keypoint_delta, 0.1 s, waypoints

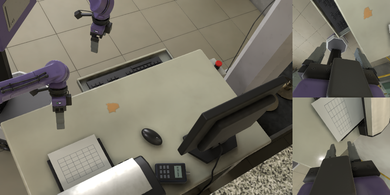R -121 1168 583, 11 82 -56, 16 -57 -81, 40. L -7 1069 933, 0 100 0, -25 0 -97, 94. Camera 1325, 16 84 53, 98 -18 0

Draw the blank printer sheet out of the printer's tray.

R499546516523478464528472487 L500500500
